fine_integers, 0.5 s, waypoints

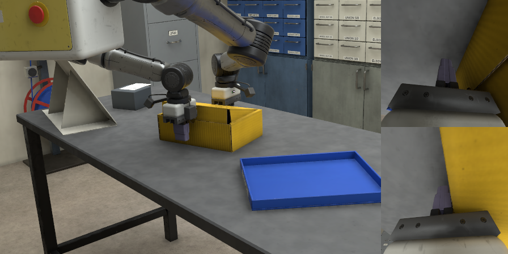R 606 -209 41, -2 1 -100, -96 27 2, 0. L 386 -140 44, 0 0 -100, 96 -27 0, 0. Base. Camera -908 -695 484, 89 36 -28, 36 -93 -7
60619,-20906,4059,18985,-24944,-276,0,38565,-13972,4369,25020,18965,21,0,0,0,0

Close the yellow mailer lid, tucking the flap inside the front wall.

60272,-20923,2550,19038,-25007,48,31,36061,-13190,6597,25053,18968,1,16,0,-3,-1
